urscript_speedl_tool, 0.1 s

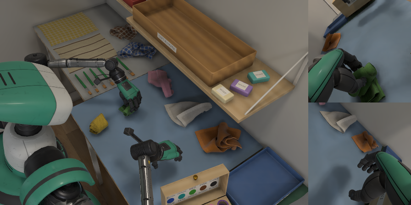R 45 963 572, 1 100 0, 75 -1 66, 60, tips 15 9 124, 21 84 125, 4 84 125, -13 85 121, -27 87 109. L -103 1051 902, 7 99 -8, -70 11 71, 13, tips 15 -34 124, 21 -62 125, 4 -62 125, -13 -57 122, -28 -59 109. Base. Camera 1092, 1 75 67, 100 -1 0

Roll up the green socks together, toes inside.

speedl(in_tool([0.000, 0.000, 0.000, 0.00, 0.00, 0.00]), a=5) # right
rq_move(96) # right
set_thumb([0.000, 0.000, 0.000]) # right
set_index([0.000, 0.000, 0.000]) # right
set_middle([0.000, 0.000, 0.000]) # right
set_ring([0.000, 0.000, 0.000]) # right
set_little([0.000, 0.000, 0.000]) # right
speedl(in_tool([0.007, 0.023, -0.007, 0.60, 0.03, 0.03]), a=5) # left
rq_move(255) # left
set_thumb([0.000, 0.000, 0.000]) # left
set_index([0.000, 0.000, 0.000]) # left
set_middle([0.000, 0.000, 0.000]) # left
set_ring([0.000, 0.000, 0.000]) # left
set_little([0.000, 0.000, 0.000]) # left
set_base([0.000, 0.000, 0.00])
